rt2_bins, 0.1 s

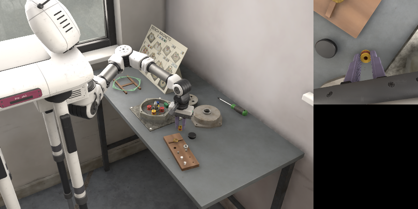R 657 -155 22, 0 0 -100, -60 80 0, 21. Base. Camera -118 -1211 1065, 42 70 -57, 85 -52 0

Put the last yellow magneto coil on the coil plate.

0 128 128 136 128 128 128 255 128 128 128
